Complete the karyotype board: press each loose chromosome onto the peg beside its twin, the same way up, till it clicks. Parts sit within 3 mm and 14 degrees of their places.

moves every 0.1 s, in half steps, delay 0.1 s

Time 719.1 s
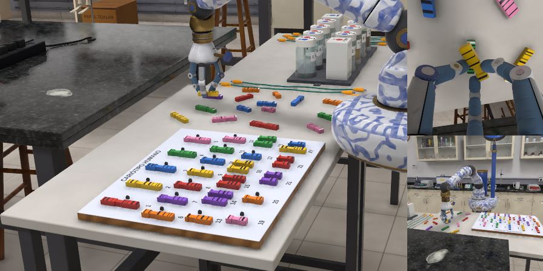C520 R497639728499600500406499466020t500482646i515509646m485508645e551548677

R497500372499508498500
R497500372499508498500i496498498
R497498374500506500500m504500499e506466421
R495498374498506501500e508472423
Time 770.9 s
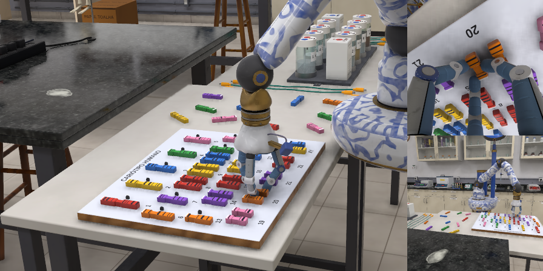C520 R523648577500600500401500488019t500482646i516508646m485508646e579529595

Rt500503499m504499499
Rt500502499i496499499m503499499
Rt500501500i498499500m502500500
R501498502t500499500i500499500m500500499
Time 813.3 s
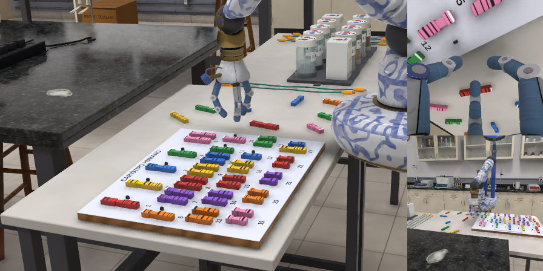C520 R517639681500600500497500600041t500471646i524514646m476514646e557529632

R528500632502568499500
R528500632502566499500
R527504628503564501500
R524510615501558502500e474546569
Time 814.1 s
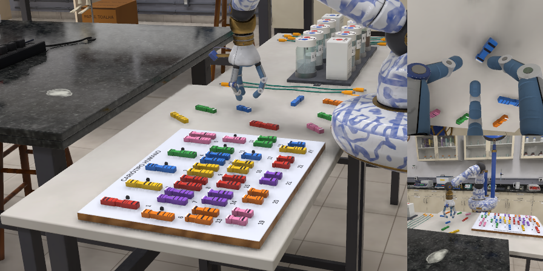C520 R526643727501600499570500571041t500471646i524514646m476514646e546544658

hold
R500500500501500502500
hold
R500502500
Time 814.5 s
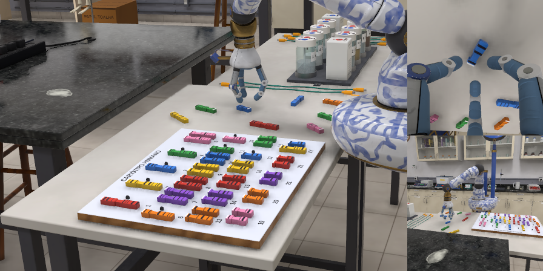C520 R527644728500600500572500569041t500471646i524514646m476514646e546545659

R500512506
R500524513
R500524511
R501518504
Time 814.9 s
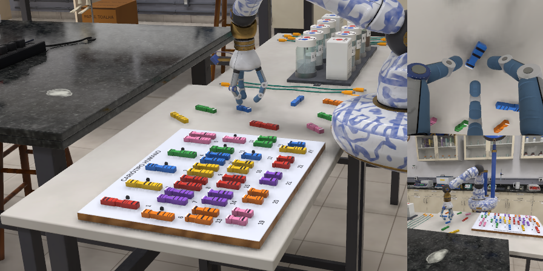C520 R527648730500600500572500569041t500471646i524514646m476514646e545547661

R500516500
R500520500t500502500i498499500m502499500
R500520500t500508500i493496500m507496500
R500514500t500511500i490494500m510494500
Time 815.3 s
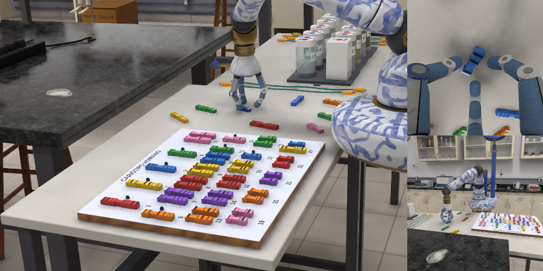C520 R527651730500600500572500569040t500472646i524514646m476514646e545549662

Rt500502499i497498499m503498499
R500500500t500504499i495497498m505497498
Rt500504499i495497498m505497498
hold
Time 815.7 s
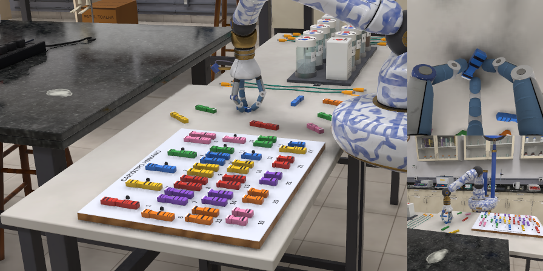C520 R527653730500600500572500569024t500479646i517510646m483510646e544550662

hold
hold
R500480500t500503499
R501460497500498500500
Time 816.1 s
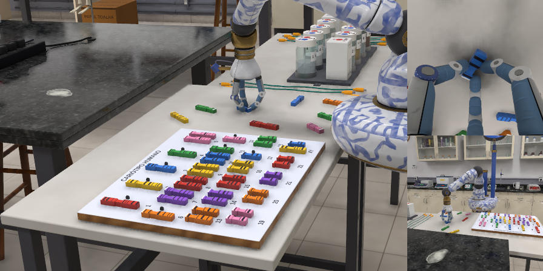C520 R527653730500600500572500569018t500481646i514509645m486508645e545549662

R501446485500486500500
R500444470500470500500e514460467
R499454449499446498500
R499468430499426498500
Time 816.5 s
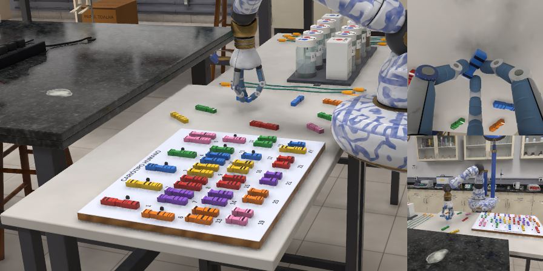C520 R527643727499600500564500576018t500482646i514509645m486508645e547543658

R498484416499414498500
R498494411499408498500i499497500m501498500
R497500410499404498500
R497500410499404498500e536460464
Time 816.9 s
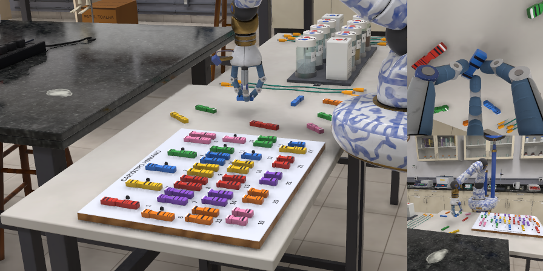C520 R526639708500600501502499600018t500482646i514508646m486508645e556529647

R497500410499404498500e535464466
R497500410499404498500
R497498410497406499500
R499498409497406497500
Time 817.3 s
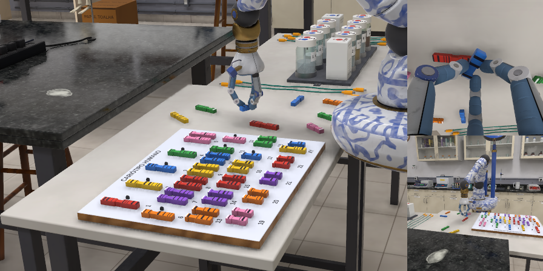C520 R526639690499600501437499577018t500481646i514508646m486508646e564521641

R499500409499406498500
R497500410499404498500
R497500410499404498500e527482480
R497500410499406498500e522486479
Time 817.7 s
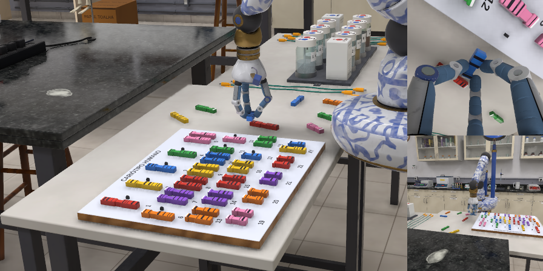C520 R526639673500600501404499527018t500481646i514508646m486508646e569517638

R499500407499406498500e522488484
R499500409497406499500e519490487
R499500409497406499500
R498502411499408498500
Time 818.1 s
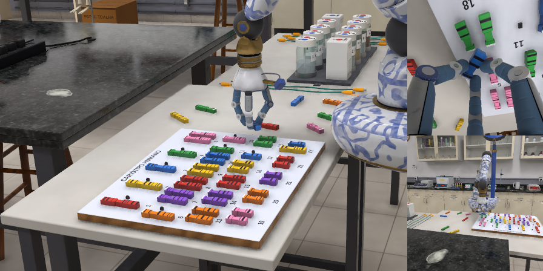C520 R526639654500600500409500459018t500481646i514508646m486508646e574514634

R497506420500418500500
R498512435500432500500
R501518455497452499500
R500520470497470499500
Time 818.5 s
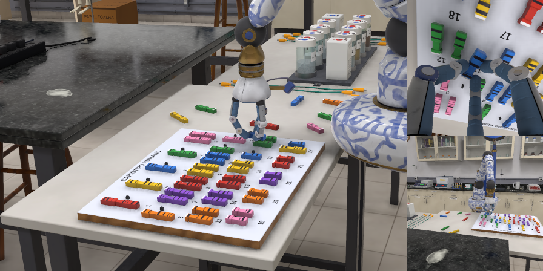C520 R525640637500600501448501415018t500481646i514508646m486508646e575514631

R499514485498486501500t500504498i498497498m500497499
hold
R503500501500500500500
hold
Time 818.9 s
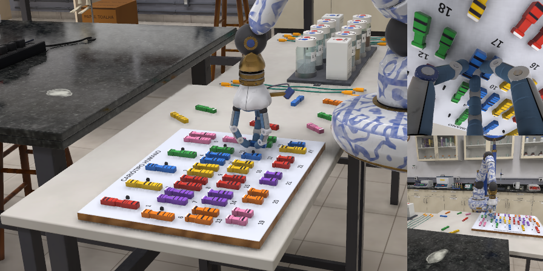C520 R525643633500600500460500408017t500481646i513508645m486508645e573515631

R500500500
R497506499500498500500
R495512498
R496512499500498500500
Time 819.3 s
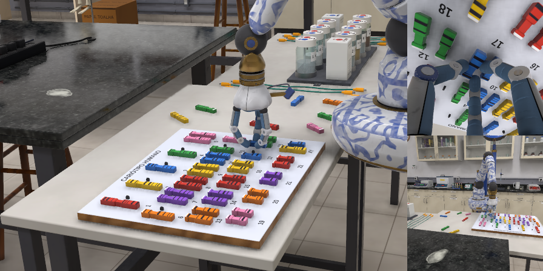C520 R525644633500600500461500408017t500481646i513508645m486507645e572516631

R498510501
R500508500
R502508499
R502508499
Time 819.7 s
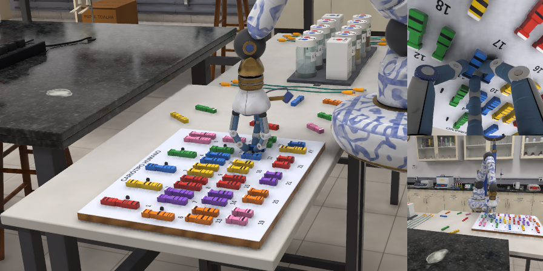C520 R524646633500600500462500408017t500481646i513508645m486507645e570517631

R500508500
hold
hold
hold
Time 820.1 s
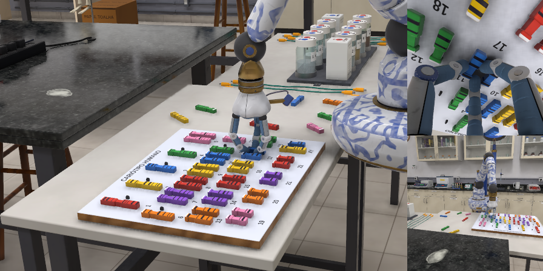C520 R524648633500600500462500408017t500481646i513508645m486507645e569518631

Rt500502500i500498500m501499500
R500498500t500501500i500499500m501500500
R500496500t500499500i501501500m499500500
R500494500t500498500i502501500m498501500
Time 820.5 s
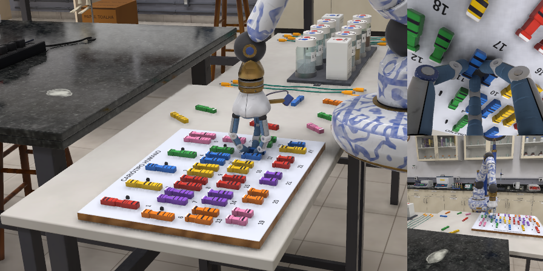C520 R525647633500600500462500408018t500481646i514508645m486508646e569518631

R500486500i502501500m497501500
R500478500500502500500t500497500i503501500m497501500
R500478500500516500500t500498499i504502500m496502500
R500484500500530500500t500503500i500500501m501500501
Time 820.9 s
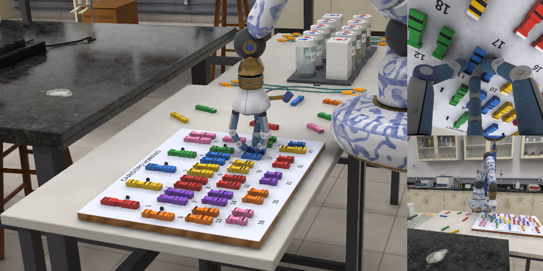C520 R525644633500600500460500408024t500478646i516509645m483509645e572516631

R501490504500536500500t500510500i494496501m507497501
R503496508500536500500t500511501i492495501m509496501
R503502509500538500500t500504499i495497498m505497498
R503504508500538500500t500515492i480489487m520488487
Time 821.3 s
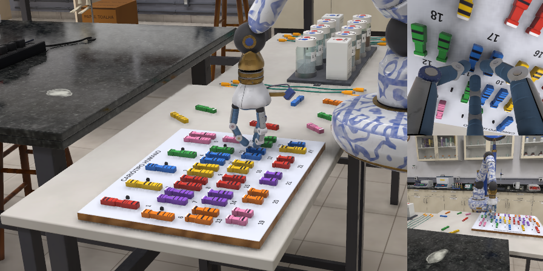C520 R525643634500600500438500421011t500487647i512507647m489507647e573515629

R501506504500538500500t500503499i497499499m503498499e498504484
R503508501500534500500t500512495i487493492m514492492
R500512500500522500500t500506497i492496496m508496496
R500516500t500498502i503502503m497502503
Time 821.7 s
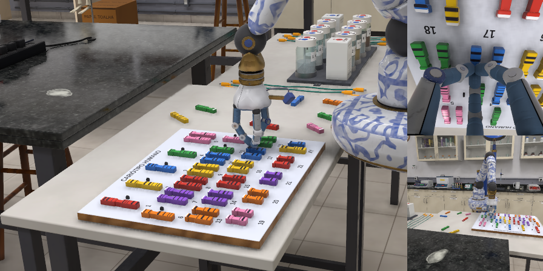C520 R525644634500600500420500440000t500492644i506503643m494503644e572517627

R500518500t500498501i502502502m499501501
R500522500t500503499i495497498m506497497
R500528500t500509495i488493492m513492491
R500530500t500512494i484490489m517490488
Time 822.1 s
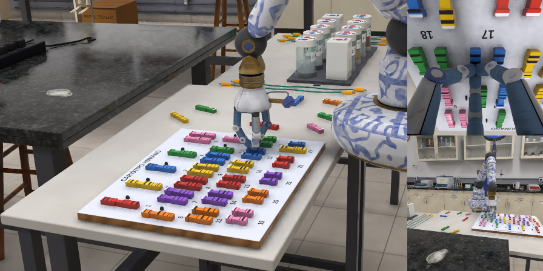C520 R525645635500600500419500441000t500493643i506504644m494504644e571517627

Rt500515492i480488486m521488484
R497526499t500516491i479487484m522486482
R497512499t500510495i485490490m516490488
R497494499t500499501i498498499m502498498
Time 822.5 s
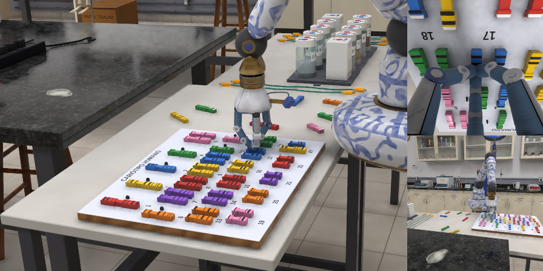C520 R526646635500600500419500441000t500494642i505504643m495504644e571517627

R497472499t500485504i512506504m488507503
R500454500t500480503i518510503m482510502
R502464499t500482502i517510503m483510502
R500486500
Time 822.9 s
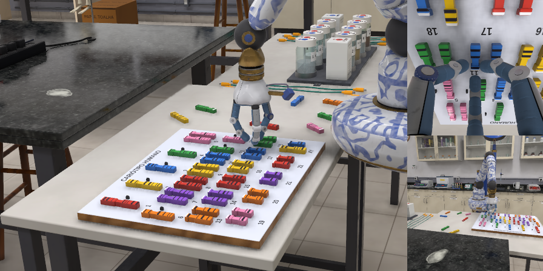C520 R525639635500600500419500441032t500475647i520512646m480512646e576514628

hold
hold
R507500519500506500500
R515500543500512500500
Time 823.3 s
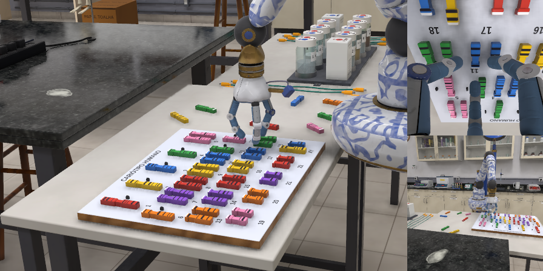C520 R526639636500600500418500442041t500472647i525514647m475514646e576514628

R525498576500522500500
R534498602500530500500
R540500619500534500500e504492541
R545500626502536499500
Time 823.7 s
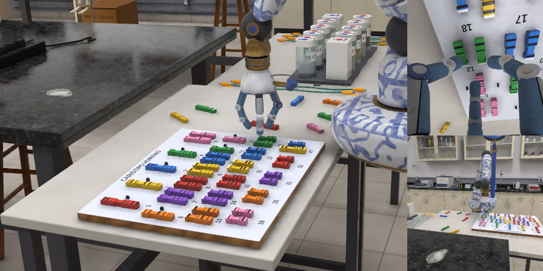C520 R532639655500600499409500459041t500472647i525514647m475514646e577512636

R546500628502538499500
R545500631502538499500
R546500630502538499500
R546500628502538499500
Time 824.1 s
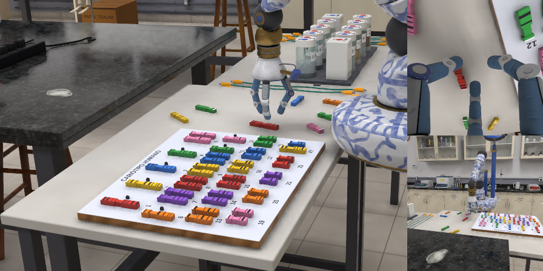C520 R542639682500600499401500486041t500472647i525514647m475514646e577512648

R546500628502538499500e483514555
R544500629502538499500e480520556
R544500629502538499500e481524560
R546500628502538499500e482528564
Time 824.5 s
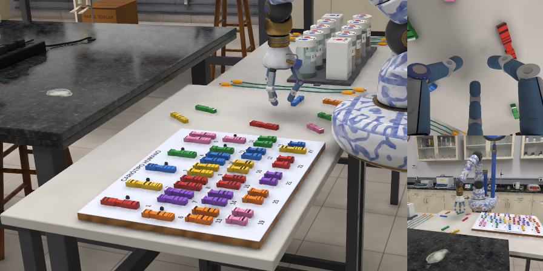C520 R551639709500600500401500514041t500472647i525514647m475514646e573516660

R546502628502538499500e482532568
R544504624502536499500e485538571
R539510609500532500500e487540566
R532516590501528502500e489540559
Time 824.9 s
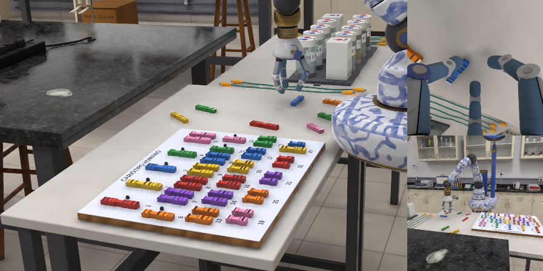C520 R559639732500600499407501536041t500472647i525514647m475514646e570521672

R523522564503520501500
R515526541502512499500
R507518519
hold
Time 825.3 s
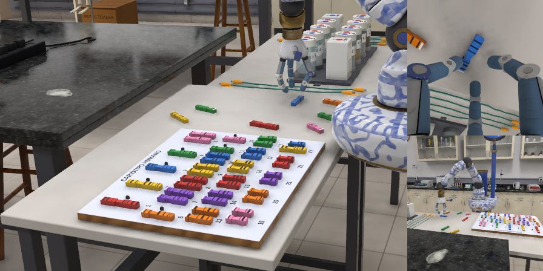C520 R563644744500600499412501548041t500472647i525514647m475514646e568529682

R499500498503500501500
hold
hold
R505514496500502500500
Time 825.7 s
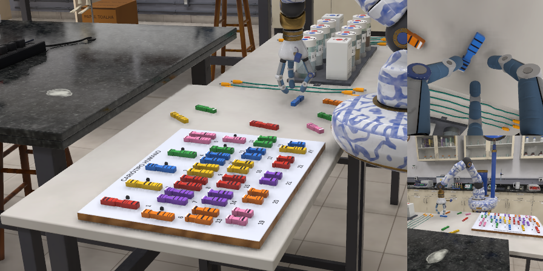C520 R563644744500600500412500548041t500472647i525514647m475514646e568529683

R509530495
R507538495500502500500
R504536499t500503500i497498500m502499500
R501526497t500508500i492495500m507496500
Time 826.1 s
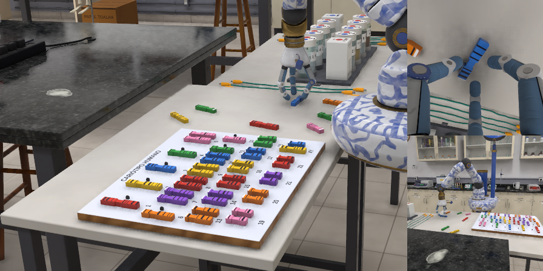C520 R564651744500600500413500550040t500472647i524514647m475514646e567532686

R500514500t500511500i490494500m510494500
R500506500t500502499i496498498m503498499
Rt500504499i493496498m505497498
Rt500504499i494497498m505497498
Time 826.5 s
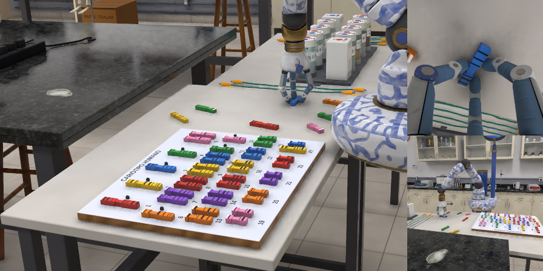C520 R564653743500600500413499549024t500480646i517510646m482510646e567533686

hold
hold
Ri498497499m501499500
R499498503i498497499
R499482503t500503499
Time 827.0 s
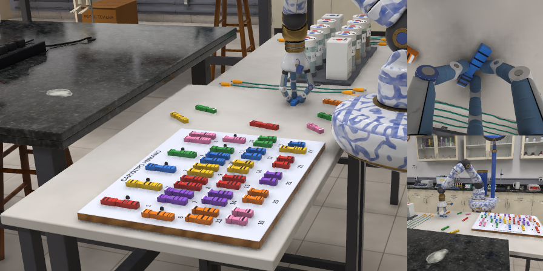C520 R564653743500600500413500550018t500482646i514509645m485509645e567533686

R497462499
R488446483500494500500
R473442465500486500500
R456452441500476500500
